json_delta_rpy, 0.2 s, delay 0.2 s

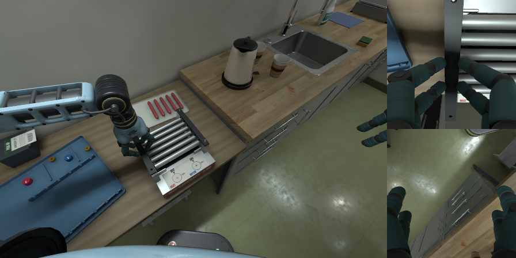R 327 -387 1071, 0 0 -100, 21 98 0, 112, tips 19 -66 131, 19 66 131, -19 66 131, -19 -66 131. L 382 201 874, 0 0 -100, 62 -78 0, 14, tips 19 16 130, 19 -15 131, -19 -15 131, -19 15 131. Base. Camera 125 5 1347, 58 5 -81, 8 -100 0

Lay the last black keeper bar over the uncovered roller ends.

{"left": {"position": {"x": 0.6, "y": -0.1, "z": -3.7}, "rotation": {"roll": 0.0, "pitch": 0.0, "yaw": 0.3}, "grip": 0.01}}
